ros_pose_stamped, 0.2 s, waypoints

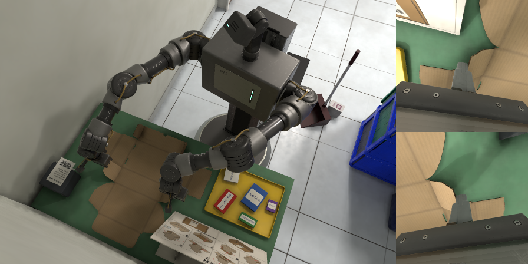R 685 -339 49, 1 0 -100, 19 -98 0, 0. L 614 19 48, 0 0 -100, 20 -98 0, 0. Base. Camera 804 280 1310, -36 -26 -90, -57 82 -1
right_pose: {position: {x: 0.6848, y: -0.3386, z: 0.0489}, orientation: {x: 0.995, y: 0.097, z: 0.004, w: 0.002}}
right_gripper: {position: 0.0000}
left_pose: {position: {x: 0.6136, y: 0.0188, z: 0.0479}, orientation: {x: -0.995, y: -0.098, z: 0.000, w: 0.001}}
left_gripper: {position: 0.0000}
base: {forward: 0.0000, left: 0.0000, turn_left: 0.000}

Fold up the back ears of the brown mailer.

right_pose: {position: {x: 0.6788, y: -0.3059, z: 0.0644}, orientation: {x: 0.995, y: 0.097, z: 0.003, w: -0.004}}
right_gripper: {position: 0.0005}
left_pose: {position: {x: 0.6196, y: -0.0151, z: 0.0639}, orientation: {x: -0.995, y: -0.098, z: 0.000, w: -0.004}}
base: {forward: -0.0001, left: 0.0000, turn_left: 0.000}
